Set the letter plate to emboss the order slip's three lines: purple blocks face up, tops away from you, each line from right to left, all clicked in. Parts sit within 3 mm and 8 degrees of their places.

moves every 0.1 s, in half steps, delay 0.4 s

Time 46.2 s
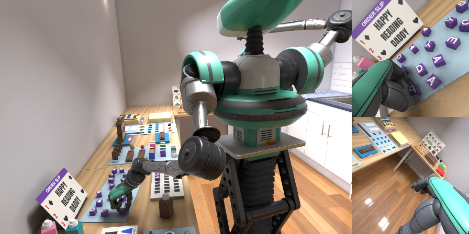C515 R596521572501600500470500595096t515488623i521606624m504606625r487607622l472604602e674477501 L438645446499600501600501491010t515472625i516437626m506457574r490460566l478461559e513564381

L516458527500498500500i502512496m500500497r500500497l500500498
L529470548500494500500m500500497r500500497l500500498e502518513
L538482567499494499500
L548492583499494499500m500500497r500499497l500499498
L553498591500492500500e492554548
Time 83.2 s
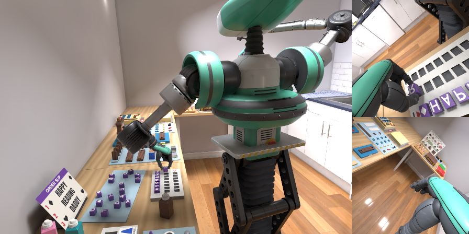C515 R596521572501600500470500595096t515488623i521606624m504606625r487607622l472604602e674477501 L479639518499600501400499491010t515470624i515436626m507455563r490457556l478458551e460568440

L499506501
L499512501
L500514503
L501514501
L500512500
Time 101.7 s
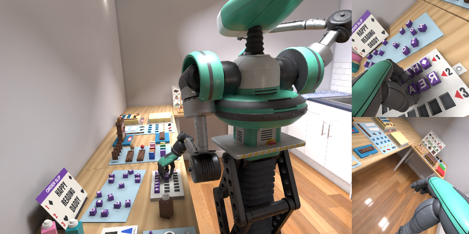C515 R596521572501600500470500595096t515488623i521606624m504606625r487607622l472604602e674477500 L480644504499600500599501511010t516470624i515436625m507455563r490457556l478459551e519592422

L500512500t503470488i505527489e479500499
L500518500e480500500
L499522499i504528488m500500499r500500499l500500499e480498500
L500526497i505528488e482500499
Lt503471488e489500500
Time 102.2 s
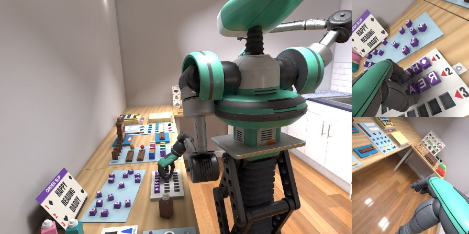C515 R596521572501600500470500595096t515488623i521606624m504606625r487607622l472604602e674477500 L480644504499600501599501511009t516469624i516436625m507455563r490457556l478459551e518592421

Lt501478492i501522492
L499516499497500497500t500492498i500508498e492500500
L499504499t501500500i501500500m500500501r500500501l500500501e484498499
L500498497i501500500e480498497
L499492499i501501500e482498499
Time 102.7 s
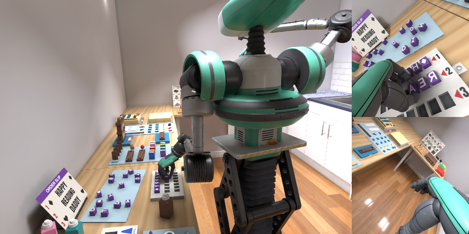C515 R597521571501600500470500595096t515488623i521606624m504606625r487607622l472604602e674477500 L480645504498600502599501511008t516468624i518436625m507455563r490457556l478459551e513592421

L500492500t499499500i498499500m499501511r500502510l501502508e487500499
Lt499494499i499503499m499501510r500502508l501502507
Lt499490498i499507498m500501504r500501503l501501503
Lm500500497r500500497l501499498
Lt500494499i500505499m500500498r500500498l501500498
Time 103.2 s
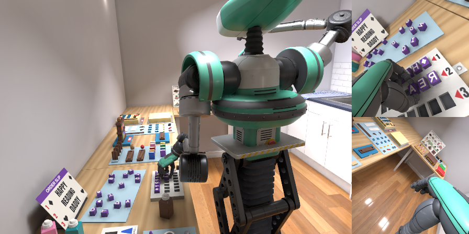C515 R595521572501600500470500595096t515488623i521606624m504606625r487607622l472604602e674477501 L480644504500600500599500511012t517471624i517435625m507455564r490457557l478459552e509591421

L499494499t500499500i500501500m500500501r500500501l500500501
L499490499t501501500i501499500
L500480500t501502500i501498500m500500502r500500502
L497470500t500502500i500497500m500500502l500500501
L484470496500498500500t500506500i500496500r500500502
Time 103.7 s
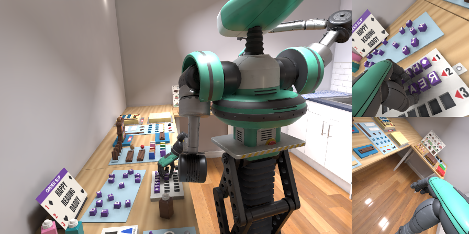C515 R596521572501600500470500595096t515488623i521606624m504606625r487607622l472604602e674477500 L480644504500600500599500511009t515470624i515435625m506457569r490459561l479460556e509591421

L465476493500494500500t499505500i499498500m500500502l500500501
L438486489500490500500i499498500l500500501
L411496485500488500500r500500501e469496503
L391500480500486500500m500500501e460494506
L380500480500484500500l501500501e461496512
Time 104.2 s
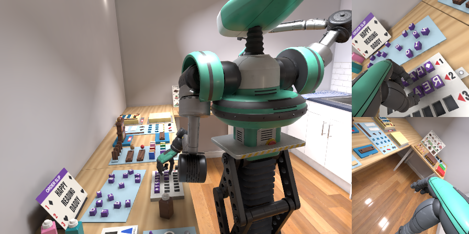C515 R596521572501600500470500595096t515488623i521606624m504606625r487607622l472604602e674477500 L479638504499600501599501512014t516473625i516432625m506457572r490459564l478460558e508591420

L375500479500482500500e461496517
L375500479499482501500l501501501e458494520
L387498481500484503500e459494522
L402500483501486501500e463494520
L429512487501490501500e475496517
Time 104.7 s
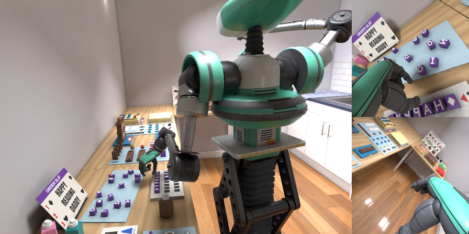C515 R596521572501600500470500595096t515488623i521606624m504606625r487607622l472604602e674477500 L455637500500600500597500523019t515477625i515430625m506457574r490459566l478460559e501590422

L453518491499492501500e483496514
L477514495
L493506499
L501500501501500501500
hold
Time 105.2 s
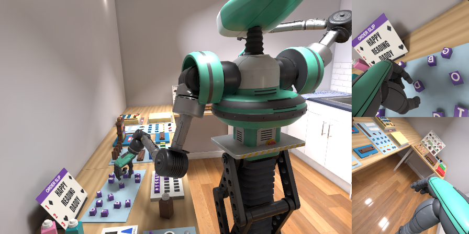C515 R595521572501600500470500595096t515488623i521606624m504606625r487607622l472604602e674477500 L427638495500600501593500536019t515477625i515430625m506457574r490459566l479461560e491589428

L501502499
L500510500
L500520500
L501524501
L501522499t500496499i500502500
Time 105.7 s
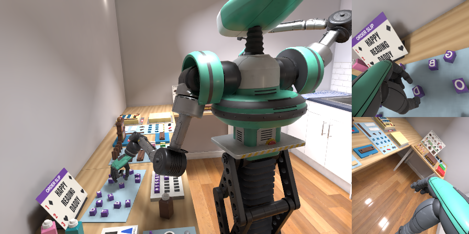C515 R596521572501600500470500595096t515488623i521606624m504606625r487607622l472604602e674477500 L425639495499600500593501538019t515477625i515430625m506457574r490459566l479461560e490589428

L500512500t500494499i500507500
Li500510500
L500500500t500497500i500504500
Lt500502500
Lt500497500i501503499l500500499
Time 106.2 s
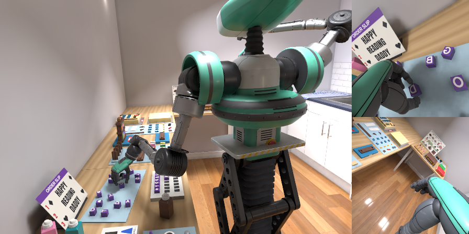C515 R596521572501600500470500595096t515488623i521606624m504606625r487607622l472604602e674477501 L425644495499600500593501538017t515475624i515430625m506457574r490459566l479461560e491589429

Lt500492498i501508498m500500497r500500497l500500498
Lt500489498i501511497l501500497
L500496500i501510497m500500497r500500497
L500480500t501489497i502511497m500500497r500500497l501499497
L503462500m500500497r500500497
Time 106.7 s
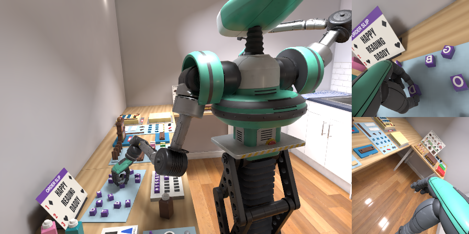C515 R596521572501600500470500595096t515488623i521606624m504606625r487607622l472604602e674477500 L425645495499600500593501538012t515473624i515436625m506457574r490459566l479461560e491589429

L516456501501502499500m500500497l500500498
L534460502501506499500i501511497m500500497r500500497l500500498
L564472504500510500500
L591484505499514501500m500500497r500499497l500499498e529502467
L612492506500518500500e535500461
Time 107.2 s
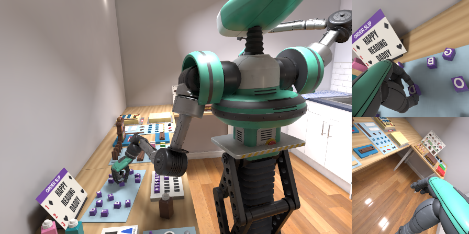C515 R596521572501600500470500595096t515488623i521606624m504606625r487607622l472604602e674477501 L425641495499600501593501538010t515471624i516437625m507457570r490460561l479460555e491589428

L622498507500520500500m500500497l500499498e541498461
L625500507499522499500m500499498r499499498e542498466
L625500507499522499500e538498470
L615506506500520497500e534498477
L598514506499516499500m500499499r500498499l500499500e528498483
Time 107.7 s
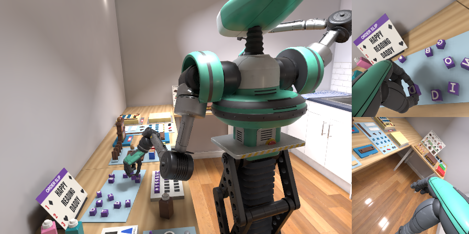C515 R596521572501600500470500595096t515488623i521606624m504606625r487607622l472604602e674477501 L443634496499600501596501528010t515471624i515437625m507456565r490459558l479460553e497589421

L571522505500512500500e520498491
L548524502500508500500
L524518501
hold
hold
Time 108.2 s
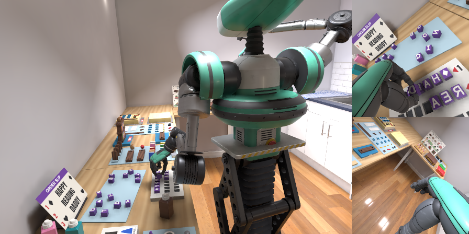C515 R596521572501600500470500595096t515488623i521606624m504606625r487607622l472604602e674477501 L474636497499600500599501510010t515471624i515437625m507455563r490458556l478459551e507589414

hold
hold
L497506500501498499500
L497514500501496499500
L497518500
L499514501
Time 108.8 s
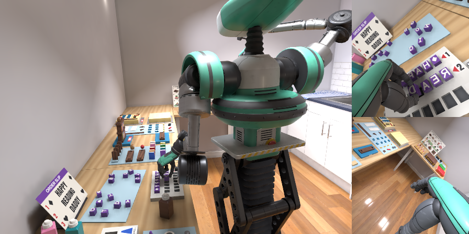C515 R596521572501600500470500595096t515488623i521606624m504606625r487607622l472604602e674477500 L480639498499600500600501507010t515471624i515437625m507455563r490457556l478458551e509589413

L500510500
L500508500
hold
L500502500
hold
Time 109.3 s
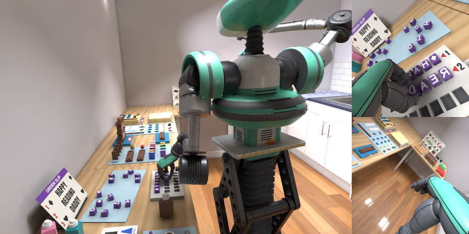C515 R596521572501600500470500595096t515488623i521606624m504606625r487607622l472604602e674477500 L480642498500600501600500509010t515471624i515437625m507455563r490457556l478458551e509589414

hold
L500502500t502487497i502514496
L500506500t503478492i504522491m500501501r500501501
L500512500t503472490i505527488
L500518500
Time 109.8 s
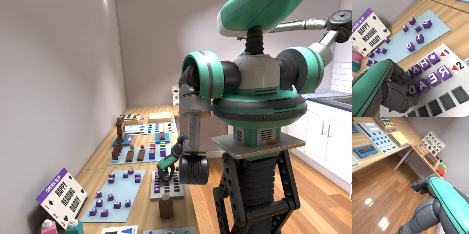C515 R596521572501600500470500595096t515488623i521606624m504606625r487607622l472604602e674477500 L480643498500600501600500509010t515471624i515437625m507455563r490457556l478458551e509589414

L501520499t503471489i505527488m500499500r500499500
L500524500
Lr500499499
L499520499t503479493i504521492
L499512499t501493498i501507498
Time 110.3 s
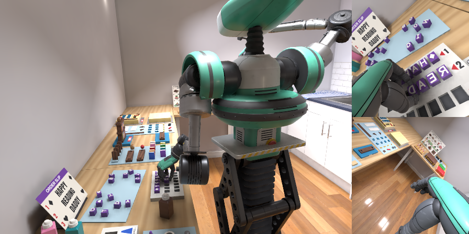C515 R596521572501600500470500595096t515488623i521606624m504606625r487607622l472604602e674477501 L480644498499600501600501509009t515471624i516438625m507456563r490458557l478458551e510589414

L499500499t500501500i500501500r500501500
L499494499i499500500
L500490500t500499500i500501500
L500490500
hold
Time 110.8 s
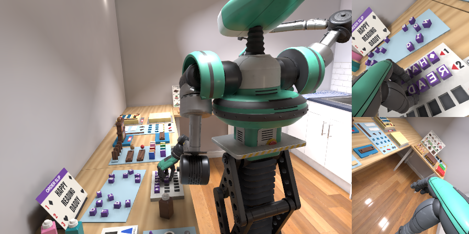C515 R596521572501600500470500595096t515488623i521606624m504606625r487607622l472604602e674477500 L480644498499600501600500509011t515472624i515437625m507455563r490457556l478458551e510589414

Lt500497499
Lt500497499i500503499
Lt500500499i500500499
L500496500t500503500i500497499
L500492500t500504500i500496499
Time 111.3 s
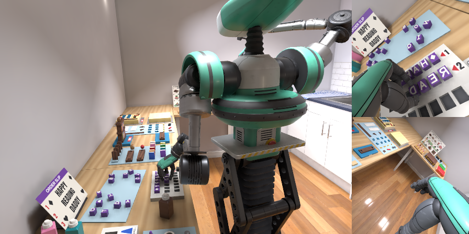C515 R596521572501600500470500595096t515488623i521606624m504606625r487607622l472604602e674477501 L480643498500600501600500509012t515473624i515436625m507455563r490458556l478458551e510589414

L500482500i500496500m500501501r500500501e492498500
L497472500i500497501m500501505r500500503l500500503
L485472507500506500500t500501501i500497501m500500506r500501503l501502505
L466480515499512499500m499500506r500502507l500501503
L441490526500522500500m499500506l501503504
L418496538500530500500m500500502r500500504l500501504
